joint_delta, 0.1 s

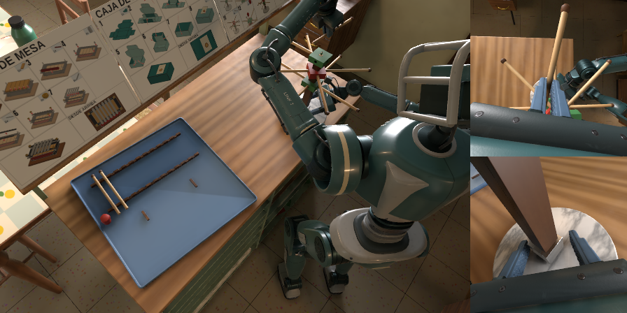R joints 51 13 -68 70 98 -45 -59, 497 119 860, 3 85 -52, 100 -4 0, 67. L joints 103 27 -80 73 -78 83 -12, 576 81 1166, 22 -37 -90, -87 -50 -1, 9. Torso joints 413. Base. Camera -382 544 1916, 53 -10 -84, -11 -99 4

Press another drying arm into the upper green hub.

R497492482478481499500500 L506402461428469510599491 T499 B500500500
